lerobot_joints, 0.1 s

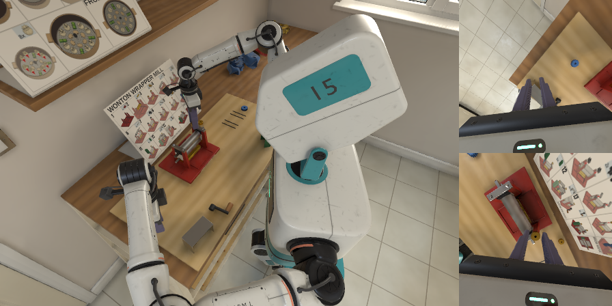R joints -31 137 17 94 -50 69 168, 462 -382 1009, 0 0 -100, 48 -88 0, 34. L joints 109 27 -92 92 -73 96 -90, 461 99 1049, 0 0 -100, 40 -92 0, 22. Torso joints 352. Base. Camera 214 401 1773, 8 -64 -77, -99 -12 0
{"right_j1.pos": -31.2, "right_j2.pos": 136.8, "right_j3.pos": 17.4, "right_j4.pos": 93.9, "right_j5.pos": -49.7, "right_j6.pos": 68.9, "right_j7.pos": 168.0, "right_grip.pos": 27, "left_j1.pos": 108.9, "left_j2.pos": 26.6, "left_j3.pos": -91.6, "left_j4.pos": 91.7, "left_j5.pos": -73.1, "left_j6.pos": 96.4, "left_j7.pos": -90.5, "left_grip.pos": 17, "t1.pos": 352.2, "forward.pos": 0.0, "left.pos": 0.0, "turn_left.pos": 0.0}

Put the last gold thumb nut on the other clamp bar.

{"right_j1.pos": -30.5, "right_j2.pos": 137.0, "right_j3.pos": 17.6, "right_j4.pos": 93.6, "right_j5.pos": -49.2, "right_j6.pos": 69.8, "right_j7.pos": 167.7, "right_grip.pos": 27, "left_j1.pos": 108.9, "left_j2.pos": 26.7, "left_j3.pos": -91.6, "left_j4.pos": 91.8, "left_j5.pos": -73.1, "left_j6.pos": 96.3, "left_j7.pos": -90.4, "left_grip.pos": 17, "t1.pos": 352.2, "forward.pos": 0.0, "left.pos": 0.0, "turn_left.pos": 0.0}
